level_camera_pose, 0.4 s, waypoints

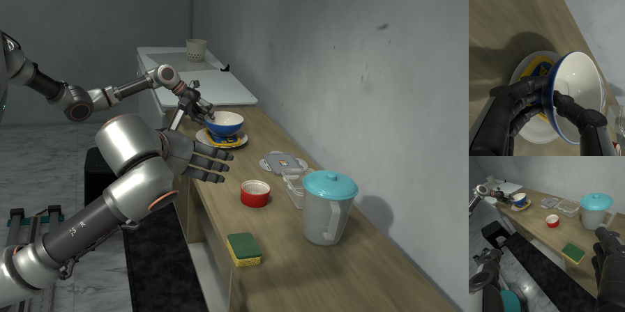R -59 389 810, 33 43 84, 89 15 -43, 126, tips 0 -75 145, 23 74 147, 0 74 147, -23 74 147. L -51 638 1658, 73 68 3, 59 -61 -54, 11, tips 0 11 143, 23 -6 144, 0 -17 146, -23 -12 146. Base. Camera 717, 3 43 90, 100 -7 0
R485597452533543584589515457126t500500500i500500500m500500500r500500500 L487660665573568503559439446011t500500500i500500500m500500500r500500500 B500500500

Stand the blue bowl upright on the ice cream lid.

L487660665573568503559439446033t500515501i500483503m500492500r500488501
